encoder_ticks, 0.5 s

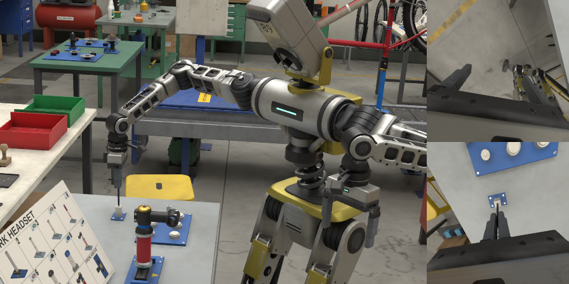R joints 55 91 -84 92 90 -62 44, 316 -535 840, 0 0 -100, 69 73 0, 5. L joints 136 94 -124 127 -85 102 -146, 300 380 1031, 0 0 -100, 0 -100 0, 110. Torso joints 439. Base. Camera 1401 1160 1662, -63 -71 -31, -76 65 5
2676,3085,1097,3095,3069,1345,2554,5,3597,3120,638,3488,1079,3203,385,110,439,0,0,2048

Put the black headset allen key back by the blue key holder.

2670,3079,1092,3089,3068,1356,2555,3,3597,3120,638,3488,1079,3203,385,110,439,0,0,2048
